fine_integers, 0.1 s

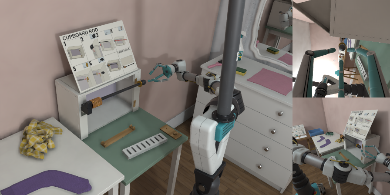R 622 -379 244, 8 100 3, -39 6 -92, 46, tips 0 -29 200, 26 15 200, -25 15 199. Base. Camera -282 939 1133, 49 -68 -54, -79 -61 7
62247,-37926,24403,-15029,3735,2527,4573,0,-2900,19979,2554,1498,19978,-2529,1456,19901,0,0,0

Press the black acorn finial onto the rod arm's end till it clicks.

61586,-39251,24408,-15032,3713,2547,4578,0,-2894,19983,2547,1508,19960,-2517,1438,19901,3,-8,0
